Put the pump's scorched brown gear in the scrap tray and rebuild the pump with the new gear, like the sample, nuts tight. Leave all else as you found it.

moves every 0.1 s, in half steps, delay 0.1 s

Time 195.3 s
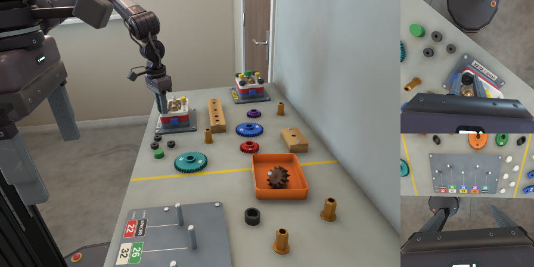C530 R455542317500600500514500401110e380462308 L457599476500600500466500594025e414495526

L496498502500616500500e503498496
L496498502500618500500e504504495
L496498502500618500500
L496500502502618499500e504498495
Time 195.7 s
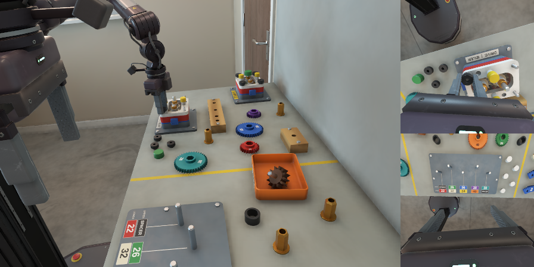C530 R455542317500600500514500401110e380463308 L457599476500600500561500579025e414495526

L496500502502618499500e504502498
L496500502502618499500
L496500502502618499500e504502498
L497500504502618499500
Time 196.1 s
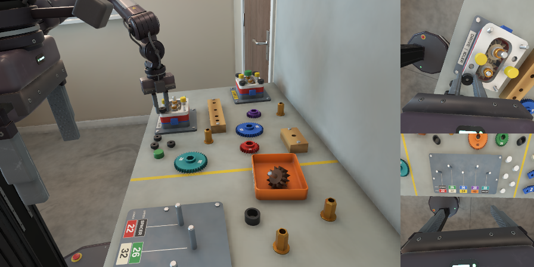C530 R455542317500600500514500401110e380462308 L457599476500600500599500512025e414495526

L497500504502618499500
L497500504502608499510
L497498504502566499509
L499498503500524500500
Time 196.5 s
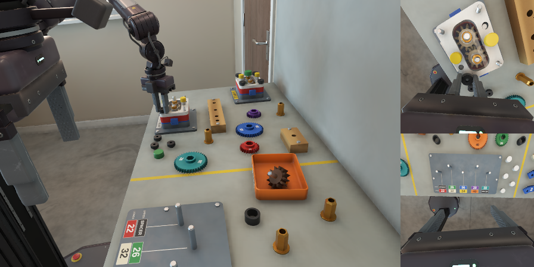C530 R455542317500600500514500401110e380462308 L457599476500600500582500443025e414493525

hold
hold
hold
hold
hold
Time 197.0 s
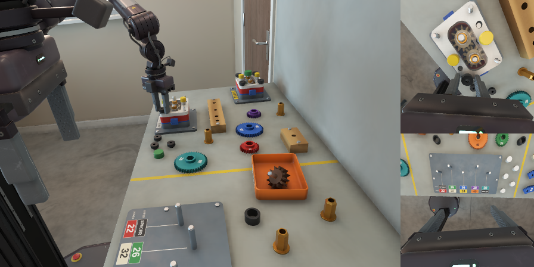C530 R455542317500600500514500401110e380462308 L457599476500600500581500441034e414493525

L496500500500450500500
L496500500500400500500
L498500501500384500500
L499500503502382499500e504518503
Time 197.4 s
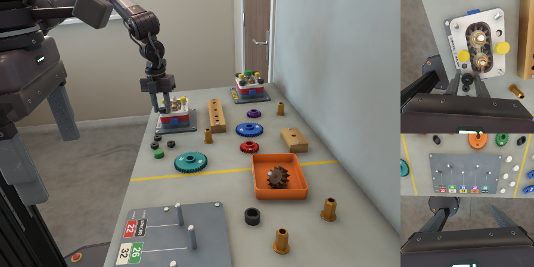C530 R455542317500600500514500401110e380462308 L457599476500600500600500496034e414496526

L499498503502382499500
L498498501499382498500
L498498501499382498500e500516504
L496500502500384500500
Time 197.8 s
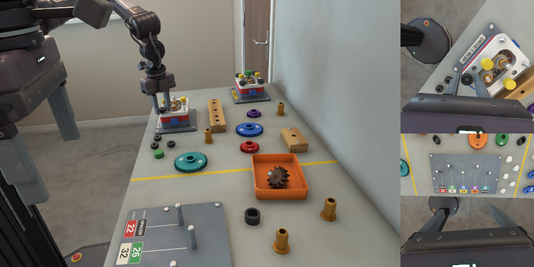C530 R455542317500600500514500401110e380462308 L457599476500600500565500576034e414500528

L496500500500384500500
L497500499500382500500
L498498501500382500500e501512502
L498498501499382498500
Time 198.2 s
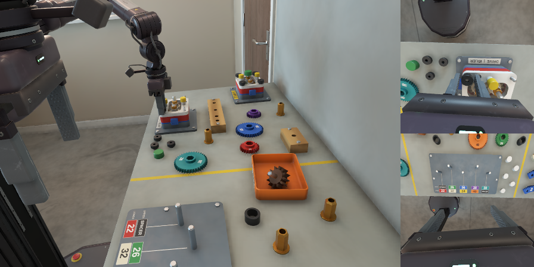C530 R455542317500600500514500401110e380462308 L457599476500600500470500595034e413504529

L496500502500382500500e503496496
L496500502500382500500
L500498500502382499500e503508501
L498500501500384500500e503494496
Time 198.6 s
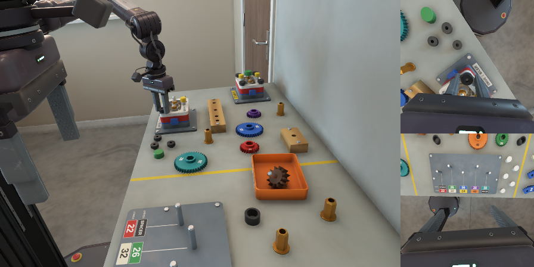C530 R455542317500600500514500401110e380462308 L457599476500600500411500546034e413505529

L498498501500384500500
L498498501500382500500e501508502
L498500501500382500500e504504498
L496498502500384500500e503492496
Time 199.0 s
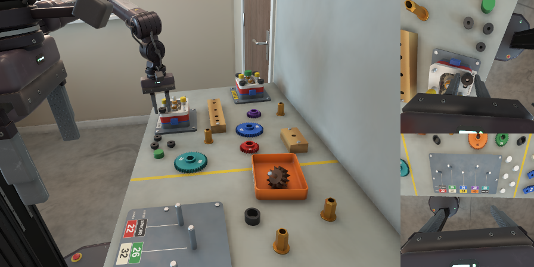C530 R455542318500600500514500401110e380462308 L457599476500600500414500449034e413504529

L496498502500382500500
L498500501499382498500e500504500
L498500501500382500500e503494496
L498498501500392500483
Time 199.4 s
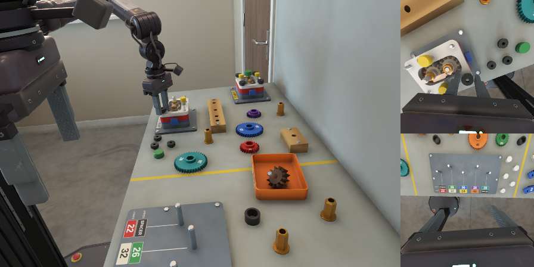C530 R455542318500600500514500401110e380463308 L457599476500600500485500401034e413504529

L497498499500432500500
hold
hold
L498500501500508500500
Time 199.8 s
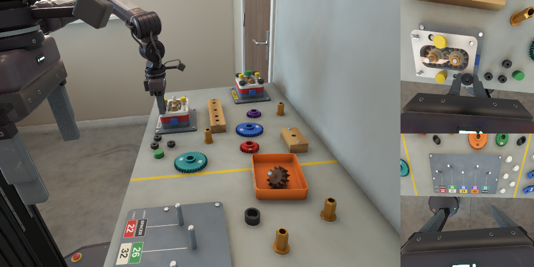C530 R455542317500600500514500401110e380463308 L457599476500600500505500400025e413505529

L498500501500550500500e503488496
L498500501500594500500
L498500501500614500500e503482494
L498500501500618500500
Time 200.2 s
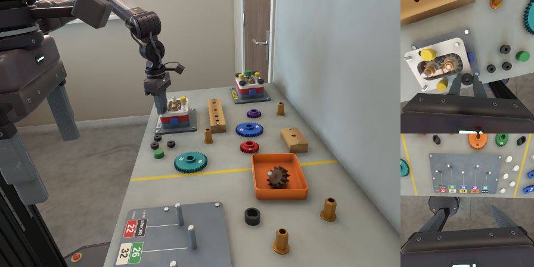C530 R455542317500600500514500401110e380462308 L457599476500600500448500414025e413502528

L498500501500618500500e504480491
L498500501500618500500
L498500501500618500500
L498500501500618500500e504482491
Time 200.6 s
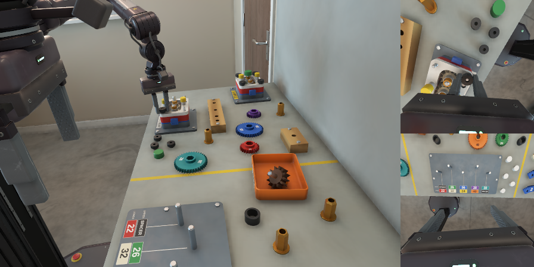C530 R455542317500600500514500401110e380462308 L457599476500600500401500488025e414498527

L498500501500616500500
L496500502500616500500
L496500502500618500500e503500496
L496500502501618502500
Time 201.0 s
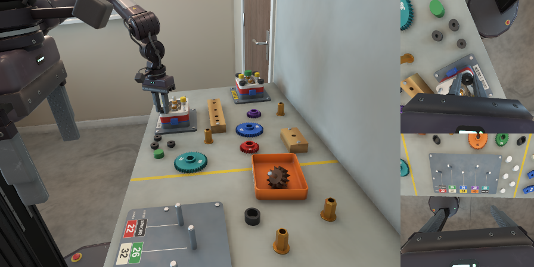C530 R455542317500600500514500401110e380462308 L457599476500600500436500577025e414495526

L496500502501618502500e506500494
L496500502500618500500
L496500502502618499500e505496493
L496500502502618499500e504506498
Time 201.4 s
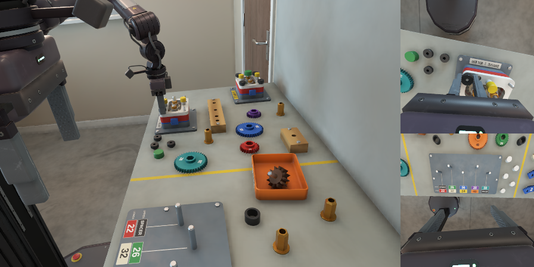C530 R455542317500600500514500401110e380462308 L457599476500600500521500598025e414495525

L496500502502618499500
L496500502502618499500e504502498
L496500502502618499500
L496500502502618499500
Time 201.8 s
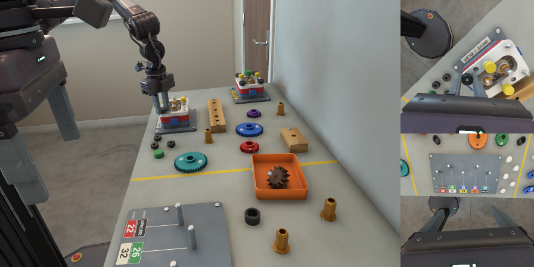C530 R455542317500600500514500401110e380462308 L457599476500600500584500554025e414495526

L496500502502616499500e503506501
L496500502502616499500
L496500502500618500500
L496500502500610500510
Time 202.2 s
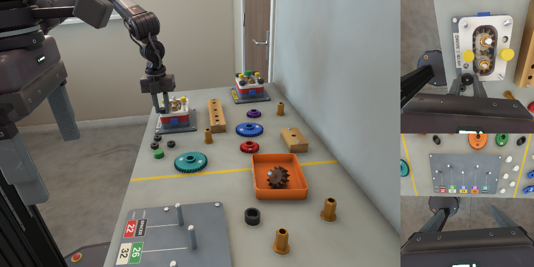C530 R455542317500600500514500401110e380462308 L457599476500600500591500458025e414494525

L499500503500568500509
L499500503500524500500
hold
hold
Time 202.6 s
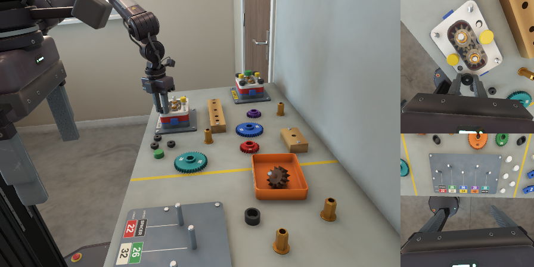C530 R455542317500600500514500401110e380462308 L457599476500600500581500441034e414493524

hold
L496498500
hold
L498498501
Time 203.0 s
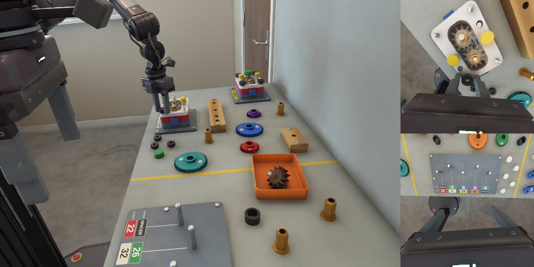C530 R455542317500600500514500401110e380462308 L457599476500600500581500441034e414493525

hold
hold
L498500501500450500500
L498498501499400498500
L498498501499384498500
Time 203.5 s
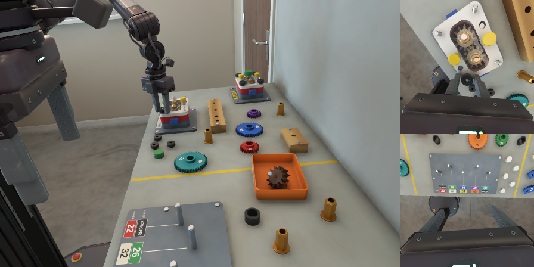C530 R455542317500600500514500401110e380462308 L457599476500600500593500464034e414495526

L496500502500382500500e502516504
L496500502500382500500
L498498501500382500500
L498498501500384500500
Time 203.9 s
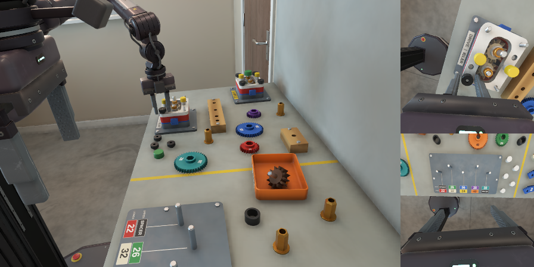C530 R455542317500600500514500401110e380462308 L457599476500600500580500560034e414499527

L498498501500384500500e500514504
L496500502500382500500
L498500501500382500500
L498500501500382500500
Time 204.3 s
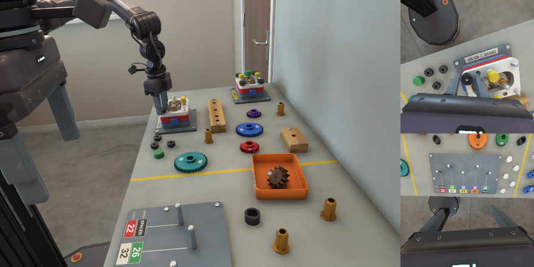C530 R455542317500600500514500401110e380463308 L457599476500600500514500599034e413503529

L498498501502382499500e504504498
L496498502502382499500e503488496
L497498499500384500500
L497500499500384500500e501508502
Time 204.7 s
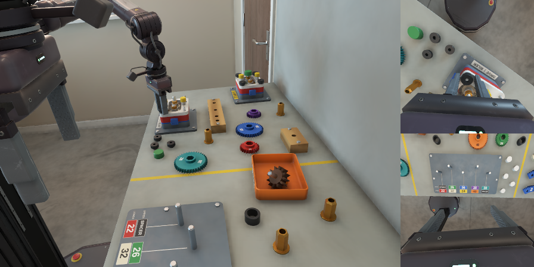C530 R455542317500600500514500401110e380462308 L457599476500600500431499573034e413504529

L498500501500382500500e502498499
L498498501499382498500e501492497
L498498501500384500500
L496498502500384500500e502502499
